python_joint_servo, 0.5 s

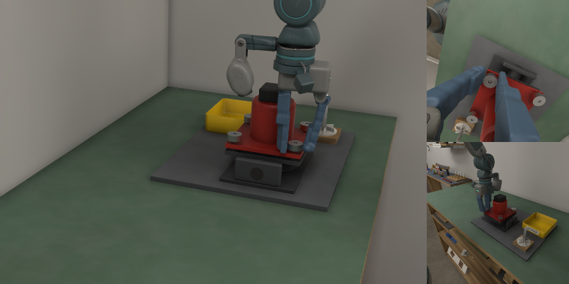R joints -17 36 110 0 33 83, 524 151 88, 0 0 -100, 91 42 0, 26. Torso joints 256. Camera 40 1086 488, 53 -77 -36, -82 -58 4
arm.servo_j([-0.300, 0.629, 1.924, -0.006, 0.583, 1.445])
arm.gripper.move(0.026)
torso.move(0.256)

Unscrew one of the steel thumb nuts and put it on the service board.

arm.servo_j([-0.308, 0.609, 1.966, -0.002, 0.563, 0.492])
arm.gripper.move(0.000)
